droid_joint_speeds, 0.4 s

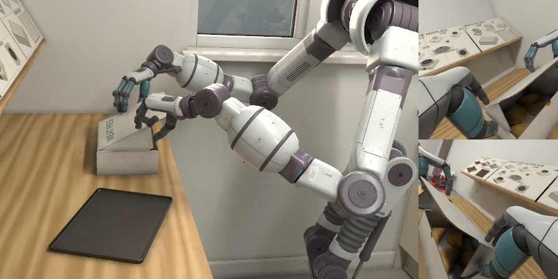R joints 44 22 -17 87 71 -63 -36, 786 -91 987, 16 42 -89, 57 69 44, 44, tips 22 27 153, 29 91 155, 6 90 154. L joints 24 31 -10 117 37 -52 12, 696 189 1014, 39 -32 -86, -86 22 -47, 24, tips 21 -27 153, 22 -88 154, 9 -54 88. Torso joints 545. Base. Camera 567 1588 1507, -4 -94 -34, -100 1 6

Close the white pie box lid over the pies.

[0.42, -0.01, -0.27, -0.41, 0.14, -0.54, -0.32, 0.63, 0.000, -0.003, 0.001, 0.000, 0.000, 0.000, 0.000, 0.000, 0.000, 0.00, 0.06, 0.02, 0.47, -0.24, -0.78, 0.46, 0.78, 0.000, 0.000, 0.000, 0.000, 0.000, 0.000, 0.000, 0.001, 0.003, 0.000, 0.000, 0.000, 0.000]
